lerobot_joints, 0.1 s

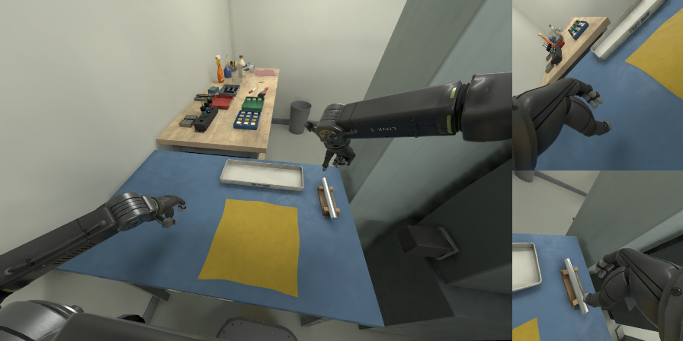R joints 122 19 -136 90 -88 70 -65, 586 -165 217, -5 7 -100, 62 -78 -9, 40, tips 13 13 105, 20 66 105, 5 66 105, -8 34 56, -18 33 50. L joints -25 69 6 133 37 -60 45, 396 329 84, 0 0 -100, -100 0 0, 34, tips 13 -16 105, 20 -63 105, 5 -63 105, -8 -33 55, -18 -33 50. Torso joints 792. Base. Camera 134 15 605, 70 11 -70, 16 -99 0
{"right_j1.pos": 122.1, "right_j2.pos": 18.9, "right_j3.pos": -136.3, "right_j4.pos": 90.1, "right_j5.pos": -88.4, "right_j6.pos": 70.4, "right_j7.pos": -65.1, "right_grip.pos": 49, "right_thumb_x.pos": 12.8, "right_thumb_y.pos": 13.2, "right_thumb_z.pos": 104.7, "right_index_x.pos": 19.6, "right_index_y.pos": 65.6, "right_index_z.pos": 105.4, "right_middle_x.pos": 5.4, "right_middle_y.pos": 65.7, "right_middle_z.pos": 105.3, "right_ring_x.pos": -8.4, "right_ring_y.pos": 33.8, "right_ring_z.pos": 55.7, "right_little_x.pos": -18.2, "right_little_y.pos": 33.0, "right_little_z.pos": 50.3, "left_j1.pos": -24.8, "left_j2.pos": 69.0, "left_j3.pos": 5.6, "left_j4.pos": 132.9, "left_j5.pos": 37.2, "left_j6.pos": -60.2, "left_j7.pos": 44.8, "left_grip.pos": 42, "left_thumb_x.pos": 12.5, "left_thumb_y.pos": -16.0, "left_thumb_z.pos": 104.5, "left_index_x.pos": 19.6, "left_index_y.pos": -63.0, "left_index_z.pos": 105.4, "left_middle_x.pos": 5.4, "left_middle_y.pos": -62.7, "left_middle_z.pos": 105.0, "left_ring_x.pos": -8.3, "left_ring_y.pos": -33.4, "left_ring_z.pos": 55.1, "left_little_x.pos": -18.0, "left_little_y.pos": -33.1, "left_little_z.pos": 49.6, "t1.pos": 791.6, "forward.pos": 0.0, "left.pos": 0.0, "turn_left.pos": 0.0}

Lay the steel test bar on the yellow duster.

{"right_j1.pos": 116.0, "right_j2.pos": 17.7, "right_j3.pos": -138.0, "right_j4.pos": 84.8, "right_j5.pos": -87.2, "right_j6.pos": 71.2, "right_j7.pos": -57.4, "right_grip.pos": 49, "right_thumb_x.pos": 12.9, "right_thumb_y.pos": 13.0, "right_thumb_z.pos": 104.7, "right_index_x.pos": 19.6, "right_index_y.pos": 65.8, "right_index_z.pos": 105.4, "right_middle_x.pos": 5.4, "right_middle_y.pos": 65.8, "right_middle_z.pos": 105.4, "right_ring_x.pos": -8.5, "right_ring_y.pos": 33.8, "right_ring_z.pos": 54.9, "right_little_x.pos": -17.7, "right_little_y.pos": 32.8, "right_little_z.pos": 49.6, "left_j1.pos": -25.2, "left_j2.pos": 68.1, "left_j3.pos": 4.5, "left_j4.pos": 132.6, "left_j5.pos": 35.4, "left_j6.pos": -59.5, "left_j7.pos": 44.8, "left_grip.pos": 42, "left_thumb_x.pos": 12.6, "left_thumb_y.pos": -16.0, "left_thumb_z.pos": 104.6, "left_index_x.pos": 19.6, "left_index_y.pos": -63.1, "left_index_z.pos": 105.4, "left_middle_x.pos": 5.4, "left_middle_y.pos": -63.2, "left_middle_z.pos": 104.8, "left_ring_x.pos": -8.3, "left_ring_y.pos": -33.5, "left_ring_z.pos": 54.9, "left_little_x.pos": -18.0, "left_little_y.pos": -33.1, "left_little_z.pos": 50.5, "t1.pos": 791.7, "forward.pos": 0.0, "left.pos": 0.1, "turn_left.pos": 0.0}
